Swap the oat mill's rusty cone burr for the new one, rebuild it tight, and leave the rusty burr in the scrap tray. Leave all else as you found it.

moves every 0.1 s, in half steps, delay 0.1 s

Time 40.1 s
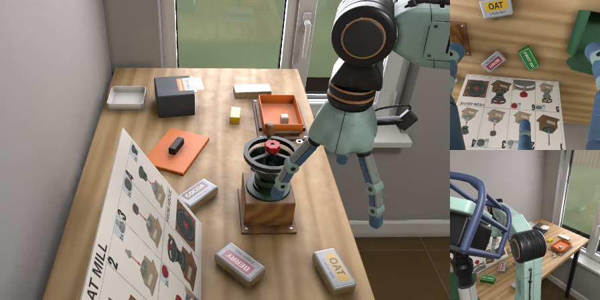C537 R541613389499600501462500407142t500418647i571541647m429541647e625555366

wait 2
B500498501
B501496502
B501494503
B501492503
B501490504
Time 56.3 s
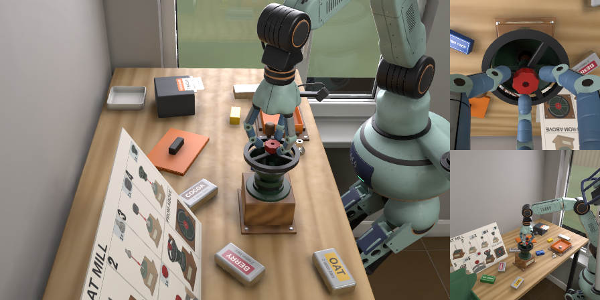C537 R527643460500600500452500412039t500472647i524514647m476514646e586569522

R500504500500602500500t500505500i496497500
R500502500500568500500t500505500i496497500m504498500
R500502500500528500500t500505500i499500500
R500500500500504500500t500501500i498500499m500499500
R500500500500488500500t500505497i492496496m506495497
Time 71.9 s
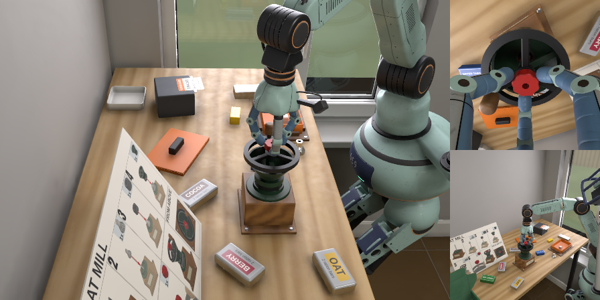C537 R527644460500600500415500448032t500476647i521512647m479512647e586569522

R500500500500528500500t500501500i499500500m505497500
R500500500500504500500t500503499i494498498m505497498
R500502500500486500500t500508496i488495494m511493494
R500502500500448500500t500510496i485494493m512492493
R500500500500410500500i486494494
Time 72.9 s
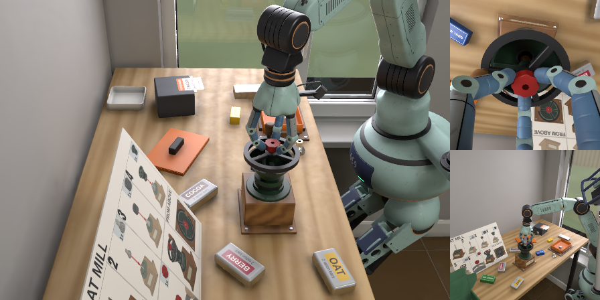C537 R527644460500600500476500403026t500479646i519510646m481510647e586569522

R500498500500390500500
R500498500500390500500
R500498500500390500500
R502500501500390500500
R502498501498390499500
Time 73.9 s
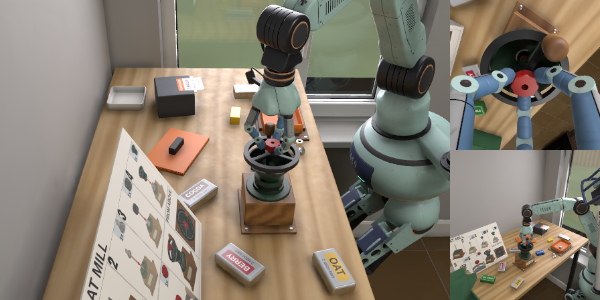C537 R527644460500600500600500506027t500478647i519510647m480510647e586569522

R502500501500512500500t500495500i504502500m496503500
R500498500500552500500t500495500i505503500m496504500
R500496500500590500500t500497500i503502500m497503500
R500496500500606500500t500499500m499501500
R500496500500610500500
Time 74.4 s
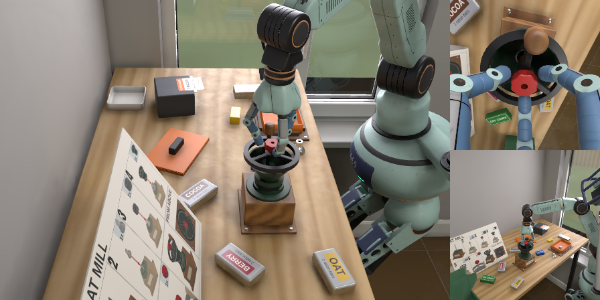C537 R527644460500600500592500462039t500472647i524513647m476514647e586569522

R500496500501612498500
R500496500501610498500
R498498499502610501500
R498500499502610501500
R500502500500610500500
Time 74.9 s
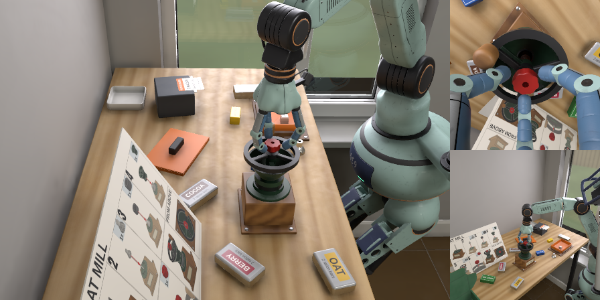C537 R527643460500600500513500401039t500472647i524513647m476513647e586569522

R500504500500610500500
R500504500500610500500
R500504500500610500500t500505500i496498500m505498500
R500504500500608500500
R500504500500604500500t500505500i496498500m505497500
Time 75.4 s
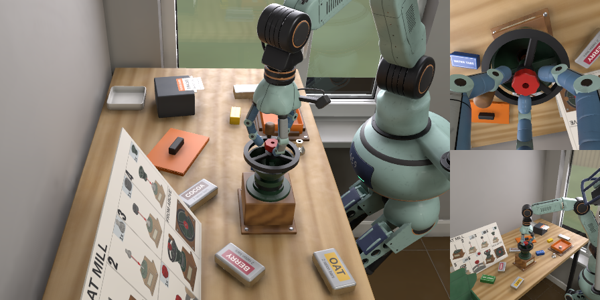C537 R527644460500600500421500439035t500474647i522513647m477513647e586569522

R500502500500568500500t500505500i496498500m505497500
R500500500500528500500t500505500i496498500m501499500
R500500500500504500500t500502499i497499499m504498498
R500500500500486500500t500507496i491495495m510494495
R500500500500448500500t500511494i485491492m516491492
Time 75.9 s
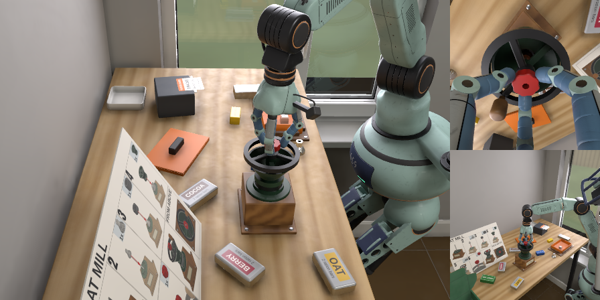C537 R527644460500600500403500475029t500478647i520511647m481511647e586569522

R500500500500410500500t500513494i483490491m517490491
R500498500500392500500i484490492m517492492
R500498500498390499500
R500498500498390499500
R502498501500390500500m517493491
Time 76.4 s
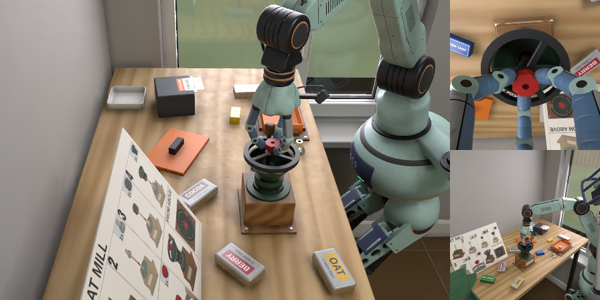C537 R526644460500600500457500410026t500479646i518511646m481509646e586569522

R502498501500388500500
R503498500500390500500
R502498501500390500500
R502498501500390500500i485489492m518493492
R502498501500388500500
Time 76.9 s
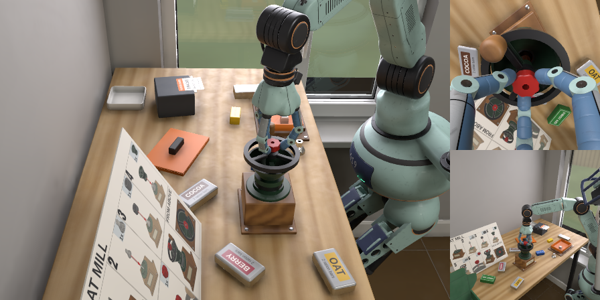C537 R526644460500600500557500418026t500479646i518512646m481510646e586569522

R502498501500390500500
R502498501500390500500
R502498501500398500500
R503498503500436500500i486489492m519494491
R502498504500478500500
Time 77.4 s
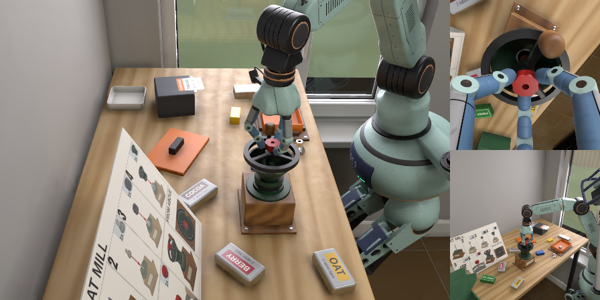C537 R526644460500600500600500501026t500479646i518511646m481510646e586569522

hold
hold
R500500503500498500500t500509496i489492494m514496494
R500500503500494500500t500503499i496497498m505498498
R502500504500500500500t500499500i501500500m499500500
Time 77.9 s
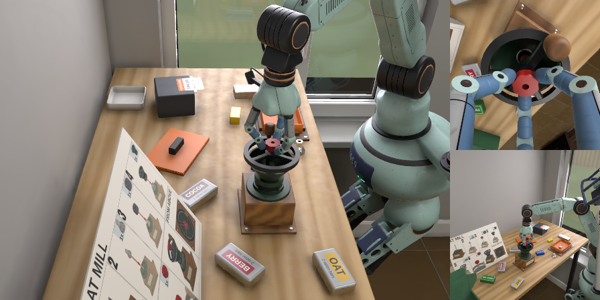C537 R526644460500600500600500507026t500479646i519511646m482510646e586569522

R500500503500514500500t500497500i503502500m497502500
R500498503501552498500t500496500i504502500m497503500
R502496501501590498500
R500496500500608500500m498501500
R500496500500610500500t500499500i501501500m498501500
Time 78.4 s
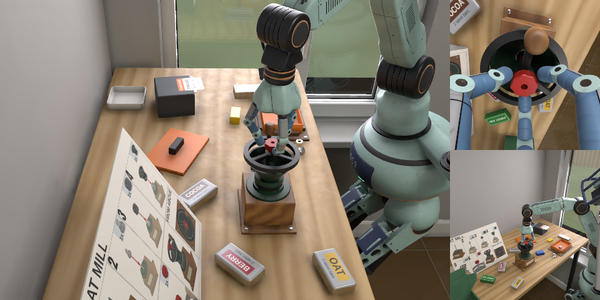C537 R527643460500600500592500461035t500474646i523513646m478513647e586569522

R500496500500610500500t500499500
R500496500502610501500t500499500
R500498500501610498500t500499500i501500500
R500500500500608500500
R498502499500610500500
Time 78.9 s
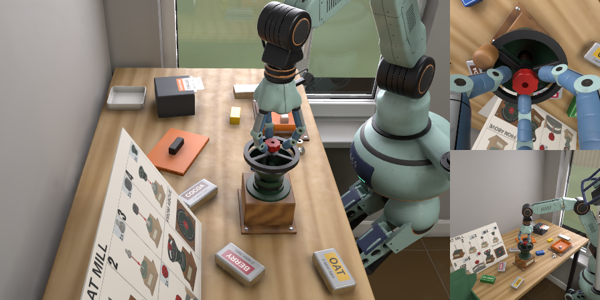C537 R527643460500600500513500401038t500473646i523513646m476513647e586569522

R500502500500610500500
R500504500500612500500
R500504500500610500500t500504500i496498500m505498500
R500504500501608498500
R500504500501604498500t500504500i496498500m505498500
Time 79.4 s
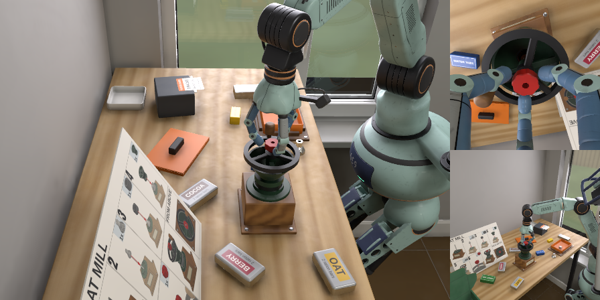C537 R527643460500600500421500439035t500475646i523513646m478513647e586569522

R500504500500568500500t500504500i496498500m505497500
R500502500500530500500t500504500i500501500m501499500
R502500501500504500500t500499500i499500500m501498499
R500500500500486500500t500504498i493496497m507494496
R500500500500448500500t500509496i486492494m513491493
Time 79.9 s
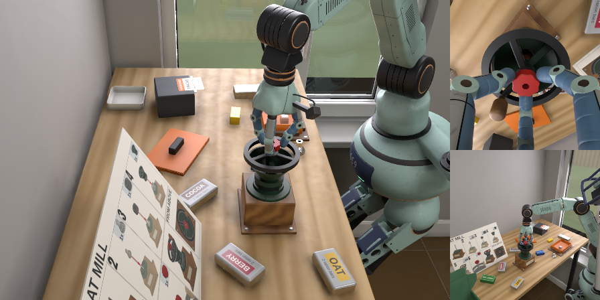C537 R527644460500600500403500475030t500478647i521512647m481512647e586569522

R500500500500410500500t500513494i483490491m517489490
R502500501500394500500m517491492
R502498501500390500500i485490492m517491492
R502498501498390499500
R502498501498390499500i486489492
